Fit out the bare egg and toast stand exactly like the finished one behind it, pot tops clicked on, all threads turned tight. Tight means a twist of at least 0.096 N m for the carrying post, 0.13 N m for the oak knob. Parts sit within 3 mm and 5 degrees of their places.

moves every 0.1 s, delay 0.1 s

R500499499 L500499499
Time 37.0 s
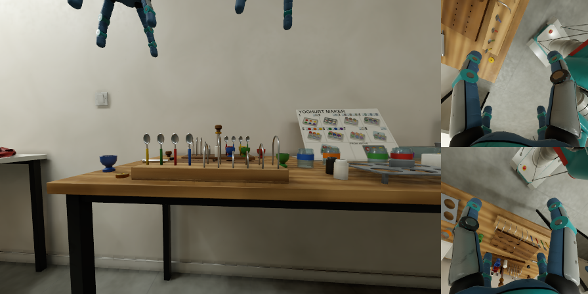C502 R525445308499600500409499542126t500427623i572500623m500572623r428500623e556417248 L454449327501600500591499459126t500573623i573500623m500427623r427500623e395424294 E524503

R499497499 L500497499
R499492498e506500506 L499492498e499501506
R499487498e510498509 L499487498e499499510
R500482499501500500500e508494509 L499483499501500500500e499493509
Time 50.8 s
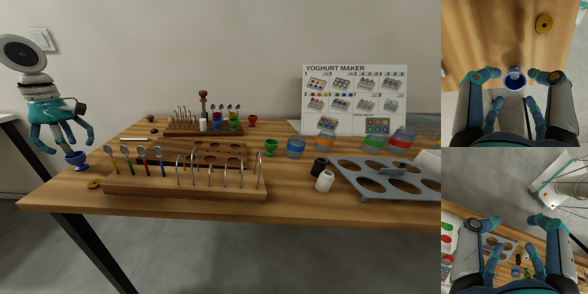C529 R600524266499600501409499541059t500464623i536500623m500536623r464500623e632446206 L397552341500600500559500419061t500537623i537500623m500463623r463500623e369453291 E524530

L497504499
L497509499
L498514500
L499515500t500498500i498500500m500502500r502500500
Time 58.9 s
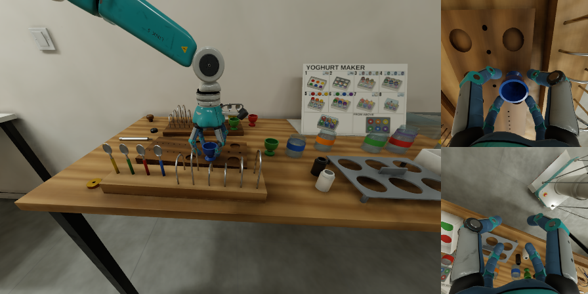C529 R600523266499600501409499541059t500464623i536500623m500536623r464500623e632446206 L493557345500600500558500419058t500536623i536500623m500464623r464500623e433466327 E524530

L499488499t500497501i496500501m500503501r505500500
L500481498500499500500t500489501i489500501m500511501r513500500
L502476495t500489500i489500500m500511500
L505474486500499500500t500487500i487500500m500513500r513500500
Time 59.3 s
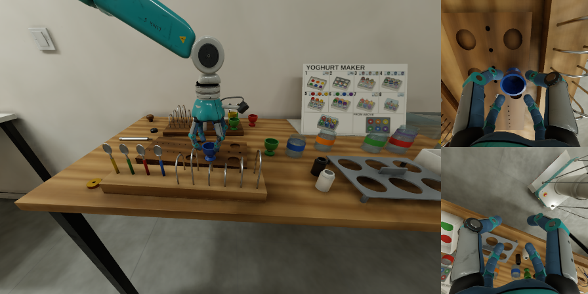C529 R600523266499600501409499541059t500464623i536500623m500536623r464500623e632446206 L493551345500600500559500419047t500530624i531500624m500469624r470500624e432463327 E524530

L509475475500498500500t500497499i495500499m500505499r504500499
L513477466500498500500t500492497i488500496m500511496r511500495
L515480460500498501500t500498500i497500500m500503500r502500500
L515486460500497501500t500493498i491500497m500509497r509500497
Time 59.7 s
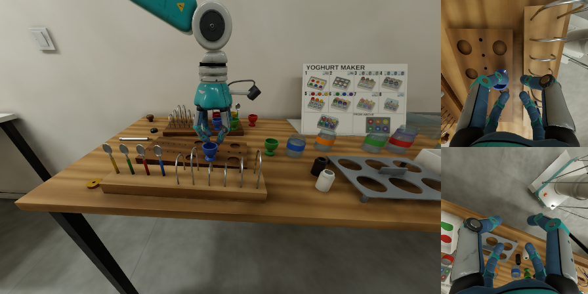C529 R600523266499600501409499541059t500464623i536500623m500536623r464500623e632446206 L498542334500600500561500421027t500520622i520500622m500480622r481500621e432456326 E524530

L514492464t500501502i501500502m500499502r499500502e515490498
L510502473500498500500t500497499i495500498m500505498r504500498e514496499
L506510483t500493497i488500495m500511495r511500495e512503500
L502513491t500498499i498500499m500502499r502500499
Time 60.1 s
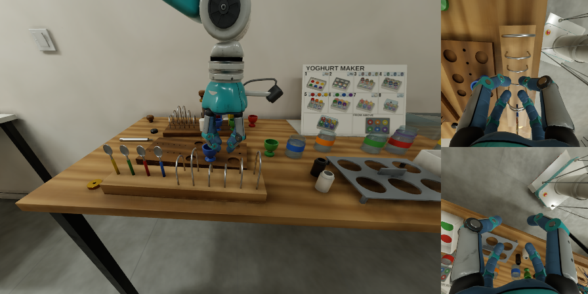C529 R600524266499600501409499541059t500464623i536500623m500536623r464500623e632446206 L503541320500600500563500423020t500518622i516500622m500484621r484500621e438453325 E524530

L500510497t500503502i505500503m500495503r495500503
L499505500m500492504
Lr494500503
L500499499
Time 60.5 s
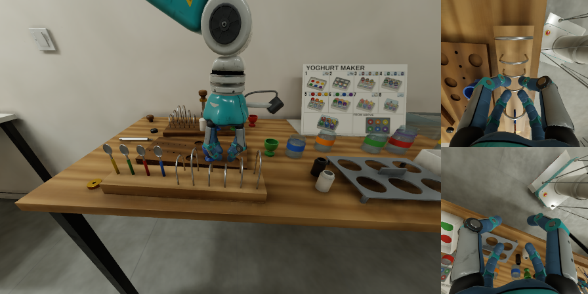C529 R600524266499600501409499541059t500464623i536500623m500536623r464500623e632446206 L503545319500600500564500423022t500518623i517500623m500483623r483500623e440455325 E524530

Li501500500
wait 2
L500501499500500497500
L500504499500499494500
L499508500500499490500
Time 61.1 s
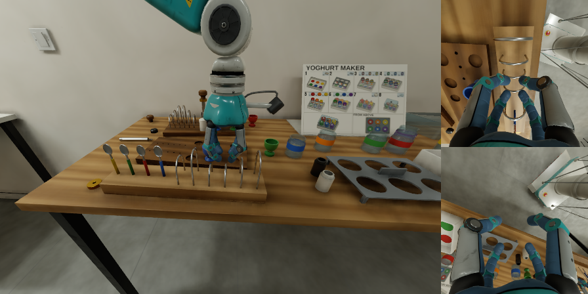C529 R600524266499600501409499541059t500464623i536500623m500536623r464500623e632446206 L503545319501600500564499423024t500519623i519500623m500482623r482500623e440455325 E524530

L500511500499499487500
L500515499499499490500
L500517499
L500514499500500499500
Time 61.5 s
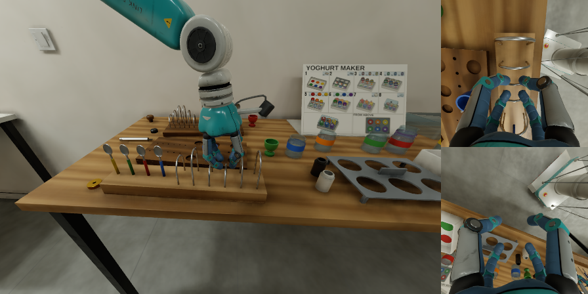C529 R600523266499600501409499541059t500464623i536500623m500536623r464500623e632446206 L504550319516599499564488424024t500519623i519500623m500482623r481500623e433460326 E524530

L500509500
hold
L499500499
L500499499t500495500i496500500m500504500r504500500
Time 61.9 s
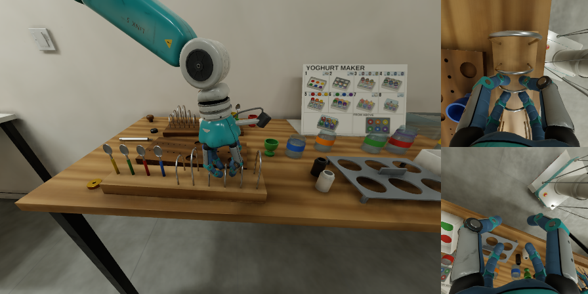C529 R600524266499600501409499541059t500464623i536500623m500536623r464500623e632446206 L504555319517599498564488424024t500519623i519500623m500482623r481500623e433463327 E524530

Lt500494500i495500500r505500500
Li495500500m500505500r505500500
Lt500494500i494500500m500505500r505500500
Lt500494500i494500500m500505500r505500500
